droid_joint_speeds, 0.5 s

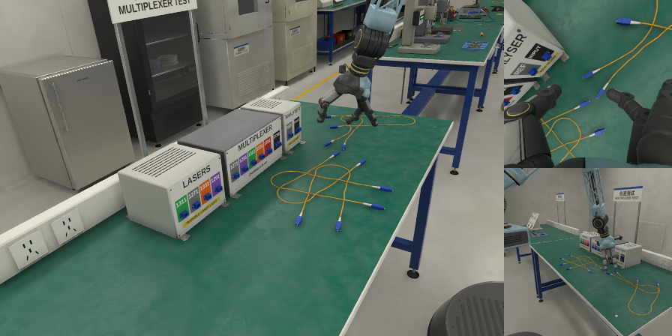R joints 30 45 8 118 47 -6 76, 663 -265 110, 33 -15 -93, -83 -51 -22, 82, tips 0 -61 176, 30 125 157, 0 44 175, -30 125 157. Torso joints 609. Camera 516 1005 585, 31 -83 -46, -95 -32 -7

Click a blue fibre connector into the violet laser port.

[-0.04, 0.02, 0.09, 0.02, 0.49, -0.05, 0.42, 0.70, 0.000, 0.027, -0.020, 0.000, 0.000, 0.000, 0.000, -0.035, -0.020, 0.000, 0.000, 0.000, 0.000]
